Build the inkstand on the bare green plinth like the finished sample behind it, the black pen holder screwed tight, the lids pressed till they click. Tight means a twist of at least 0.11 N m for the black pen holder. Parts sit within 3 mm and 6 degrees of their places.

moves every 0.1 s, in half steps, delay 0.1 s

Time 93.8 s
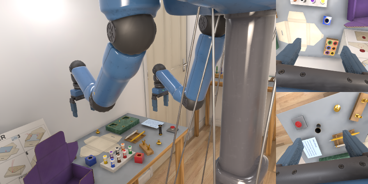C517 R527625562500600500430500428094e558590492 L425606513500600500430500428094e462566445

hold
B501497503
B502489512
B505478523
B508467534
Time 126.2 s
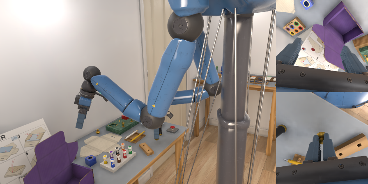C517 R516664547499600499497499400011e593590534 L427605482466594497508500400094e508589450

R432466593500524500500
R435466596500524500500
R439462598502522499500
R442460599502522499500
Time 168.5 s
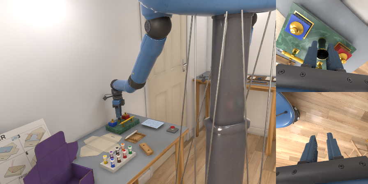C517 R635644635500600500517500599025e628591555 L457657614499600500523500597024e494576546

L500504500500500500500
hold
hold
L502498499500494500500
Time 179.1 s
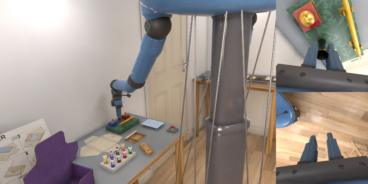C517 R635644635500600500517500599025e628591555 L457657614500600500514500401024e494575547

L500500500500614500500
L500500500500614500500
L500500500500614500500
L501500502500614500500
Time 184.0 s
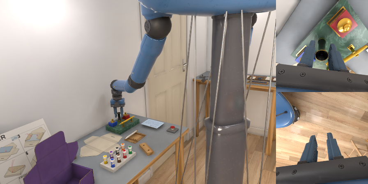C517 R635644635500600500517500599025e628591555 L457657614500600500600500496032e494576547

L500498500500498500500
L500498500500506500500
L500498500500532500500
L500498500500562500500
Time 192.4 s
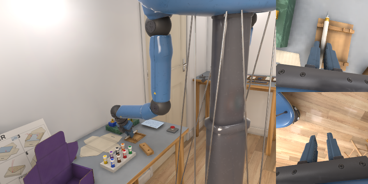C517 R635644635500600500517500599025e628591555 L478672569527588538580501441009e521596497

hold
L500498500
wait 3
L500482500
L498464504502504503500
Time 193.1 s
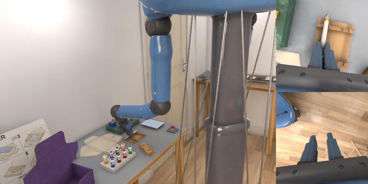C517 R635644635500600500517500599025e628591555 L478671569527588538580501441009e521596497

L493454520511520522500
L484448539521536542500
L478446554527548560500
L474444562528556571500
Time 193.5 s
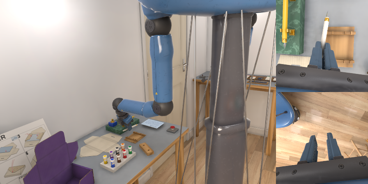C517 R635644635500600500517500599025e628591555 L475660575515589544564525428009e523596495

L469432568523558578500
L465422574517558580500
L462412579511556582500
L459408578508552584500
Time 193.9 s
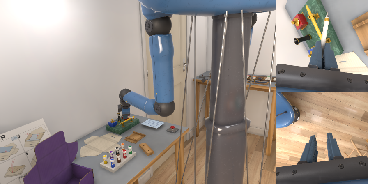C517 R635644635500600500517500599025e628591555 L468644590485581557501558418009e525595492

L461416574502550586500
L464428569496546588500
L470444563492540589500
L473460558489534586500
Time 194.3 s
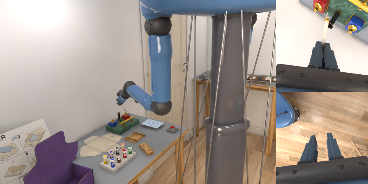C517 R635644635500600500517500599025e628591555 L460627607460562567438535430009e521596496

L482486539491524564500
L490506523493514538500
L494510509498506517500
hold
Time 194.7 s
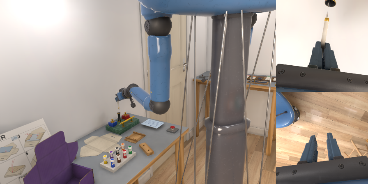C517 R635644635500600500517500599025e628591555 L456625615448547571420500440009e520596500

hold
hold
hold
hold
L500514500
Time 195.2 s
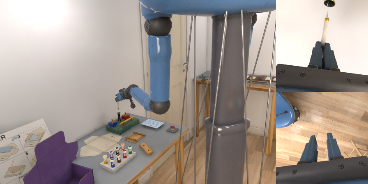C517 R635644635500600500517500599025e628591555 L456625614447547571420500440009e520596500

L500528500
L500534500
L502538499
L500538497
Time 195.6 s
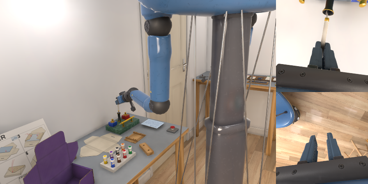C517 R635644635500600500517500599025e628591555 L456631615447547571420500440009e520596500

L499534498500498500500
L498528497500498497500
L496526495
L498520497
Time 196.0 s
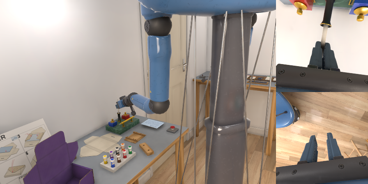C517 R635644635500600500517500599025e628591555 L456638614447546571420502440009e519595501

L499514496
hold
L499506496
hold
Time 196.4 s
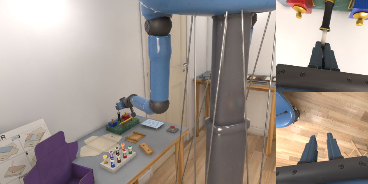C517 R635644635500600500517500599025e628591555 L456640614447546571420502440009e519595502

hold
L499506496497500500525
hold
hold
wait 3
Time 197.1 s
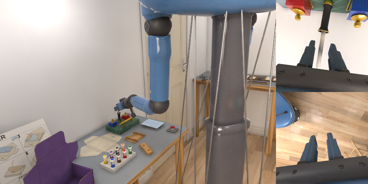C517 R634644635500600500517500599025e628591555 L455641614447547571420501440034e519595501

L505492494
L514482482
L526472465
L541462444
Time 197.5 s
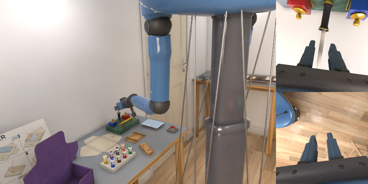C517 R635644635500600500517500599025e628591555 L457639612447547571420501440034e520596499

L543462440
L534472452
L520486473
L507496490
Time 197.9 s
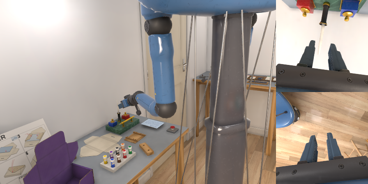C517 R635644635500600500517500599025e628591555 L465632601447547571420501440034e526595485

hold
hold
hold
L498508507499494498510
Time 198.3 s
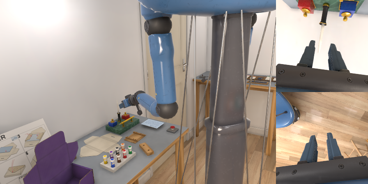C517 R635644635500600500517500599025e628591555 L466631599447547571420501440034e526595484

L494520515499486498500
L489536526499476498500
L484550535496468498500
L482552539497466500500
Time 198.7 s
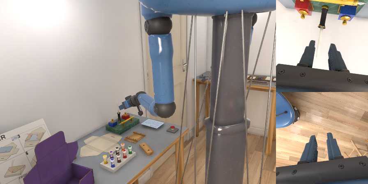C517 R635644635500600500517500599025e628591555 L464637603439548562429501429036e522596494

L483548538501466502500
L483538530502474503500
L481528524501484502500
L478522517500492500500
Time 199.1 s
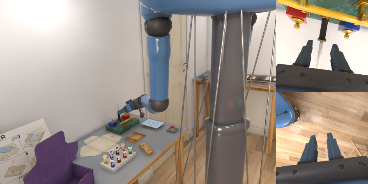C517 R635644635500600500517500599025e628591555 L460647611426547548446500416044e519595510

L476518515500496500500
L477516512
L481512512
L490506507
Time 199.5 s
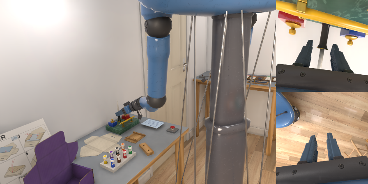C517 R635644635500600500517500599025e628591555 L456651614424547545449500414044e517593516

L497502502
hold
L500498497500500500469
hold
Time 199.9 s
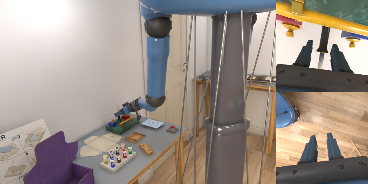C517 R635644635500600500517500599025e628591555 L454652615424547545449500414044e516593517

L500500500
hold
hold
hold
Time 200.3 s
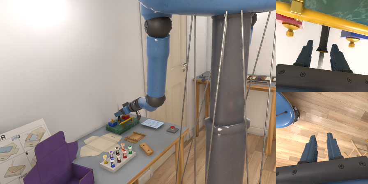C517 R635644635500600500517500599025e628591555 L454652615424547545449500414036e516593517

hold
hold
L500500500500502500500
L501500502500514500500
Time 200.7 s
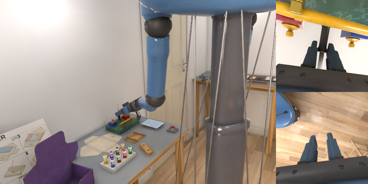C517 R635644635500600500517500599025e628591555 L454652615424547545449500414025e516593517

L502500503500526500500
L502500503500530500500
L502500503500532500500
L502502503500532500500
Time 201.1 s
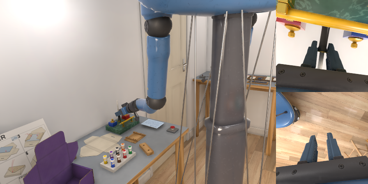C517 R635644635500600500517500599025e628591555 L454652616434547558434501425024e516594512

L502500503500528500500
L501500502498518501500
hold
L501500502500502500500
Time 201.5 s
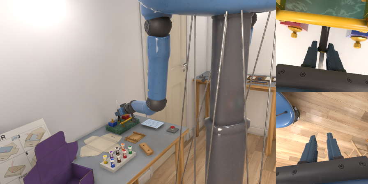C517 R635644635500600500517500599025e628591555 L455652616444547568423500437024e517595508

hold
L501500502500502500516
hold
hold
hold
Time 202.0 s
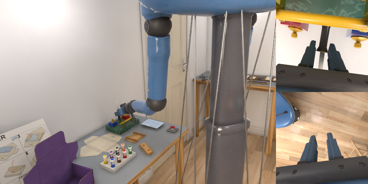C517 R635644635500600500517500599025e628591555 L455652616445547569422500437038e517595508

L502500496500500500500
L509492486
L519484476
L528472467
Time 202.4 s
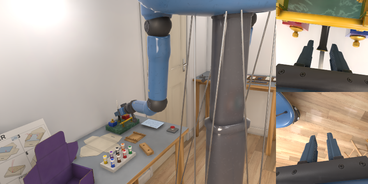C517 R635644635500600500517500599025e628591555 L456651614445547569422500437040e517595506

L533462458
L535450454
L536442455
L528450464
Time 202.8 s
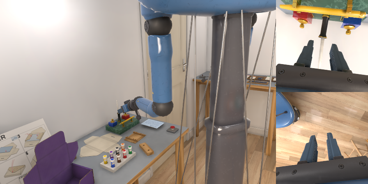C517 R635644635500600500517500599025e628591555 L464641605445547569422500437040e522596494

L518466477
L507484490
L502496499
hold
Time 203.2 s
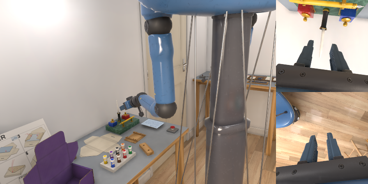C517 R635644635500600500517500599025e628591555 L468635600445547569422500437040e525595485

hold
hold
hold
hold
hold
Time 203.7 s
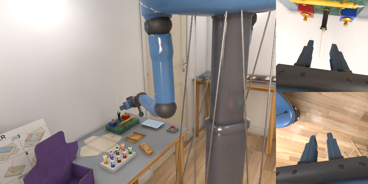C517 R635644635500600500517500599025e628591555 L467635601445547569422500437040e525595486

hold
hold
hold
hold
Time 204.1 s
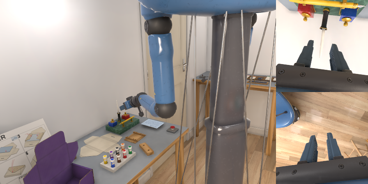C517 R635644635500600500517500599025e628591555 L467635601445547569422500437040e525595486

hold
hold
hold
hold
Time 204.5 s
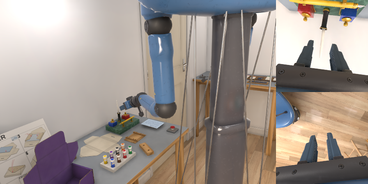C517 R635644635500600500517500599025e628591555 L467635601445547569422500437040e525595486

done
